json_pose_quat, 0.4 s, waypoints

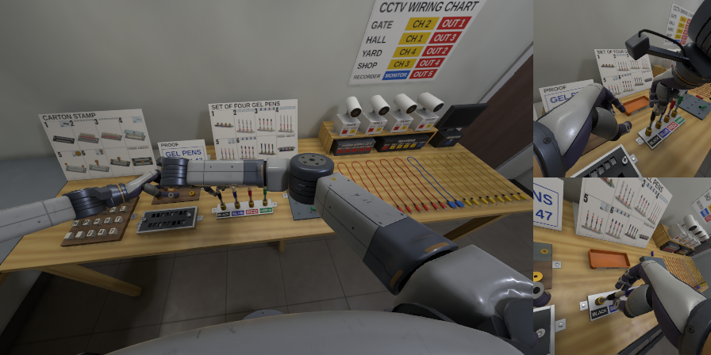R 540 120 138, 0 0 -100, 78 -63 0, 17, tips 15 30 124, 24 63 125, 6 63 125, -10 40 59, -21 39 53. L 533 249 175, 3 -73 -68, -92 24 -30, 10, tips 15 -29 124, 15 -64 125, 7 -44 74, -10 -40 66, -21 -39 60. Base. Head -7 49. Camera 128 -9 655, 66 -8 -75, -12 -99 0
{"right": {"position": [0.540, 0.120, 0.138], "rotation": [0.001, -0.902, -0.432, -0.001], "gripper": 0.017, "thumb": [0.015, 0.030, 0.124], "index": [0.024, 0.063, 0.125], "middle": [0.006, 0.063, 0.125], "ring": [-0.010, 0.040, 0.059], "little": [-0.021, 0.039, 0.053]}, "left": {"position": [0.533, 0.249, 0.175], "rotation": [0.210, 0.513, -0.760, 0.340], "gripper": 0.010, "thumb": [0.015, -0.029, 0.124], "index": [0.015, -0.064, 0.125], "middle": [0.007, -0.044, 0.074], "ring": [-0.010, -0.040, 0.066], "little": [-0.021, -0.039, 0.060]}, "base": [0.000, 0.000, 0.000], "head": [-0.120, 0.849]}

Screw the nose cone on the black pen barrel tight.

{"right": {"rotation": [0.001, -0.801, -0.599, -0.001], "index": [0.024, 0.064, 0.125], "middle": [0.006, 0.064, 0.125], "ring": [-0.010, 0.040, 0.063], "little": [-0.021, 0.039, 0.057]}, "left": {"rotation": [0.204, 0.511, -0.763, 0.340], "middle": [0.006, -0.044, 0.073]}}
